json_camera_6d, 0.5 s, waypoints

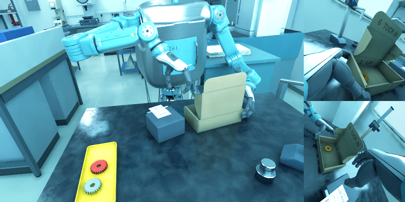R 97 -52 689, 8 87 48, 81 23 -55, 53, tips 15 13 125, 21 81 125, 4 81 125. L 350 27 799, -84 54 -1, -30 -44 85, 96, tips 15 21 118, 21 -116 118, 4 -114 121. Base. Camera 477, -8 -87 -48
{"right": {"position": [0.097, -0.052, 0.689], "rotation": [0.587, -0.432, 0.685, 0.806, 0.227, -0.547], "gripper": 0.053, "thumb": [0.015, 0.013, 0.125], "index": [0.021, 0.081, 0.125], "middle": [0.004, 0.081, 0.125]}, "left": {"position": [0.350, 0.027, 0.799], "rotation": [-0.456, -0.715, -0.531, -0.297, -0.440, 0.847], "gripper": 0.096, "thumb": [0.015, 0.021, 0.118], "index": [0.021, -0.116, 0.118], "middle": [0.004, -0.114, 0.121]}, "base": [0.000, 0.000, 0.000]}

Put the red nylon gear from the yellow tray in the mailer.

{"right": {"position": [-0.046, 0.076, 0.623], "rotation": [0.561, -0.437, 0.703, 0.825, 0.221, -0.521], "gripper": 0.053, "thumb": [0.016, 0.013, 0.125], "index": [0.021, 0.081, 0.125], "middle": [0.004, 0.081, 0.125]}, "left": {"position": [0.350, 0.027, 0.799], "rotation": [-0.456, -0.714, -0.532, -0.297, -0.441, 0.847], "gripper": 0.096, "thumb": [0.016, 0.019, 0.119], "index": [0.021, -0.114, 0.119], "middle": [0.004, -0.112, 0.121]}, "base": [0.000, 0.000, 0.000]}
